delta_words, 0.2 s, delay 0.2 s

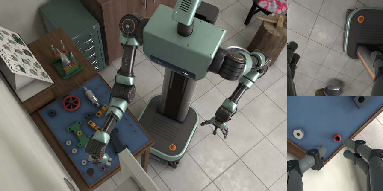R -178 1545 420, 0 100 0, 99 0 -13, 30, tips 0 -24 145, 12 23 147, -12 23 146. L 452 1732 676, 0 100 0, -89 0 46, 126, tips 0 75 145, 12 -74 147, -12 -74 147. Base. Camera 2446, 2 89 46, 100 -2 0

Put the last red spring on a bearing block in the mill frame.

R right 2 down 52 near 4 cw 1t500500500i500500500m500500500 L right 0 B500500500
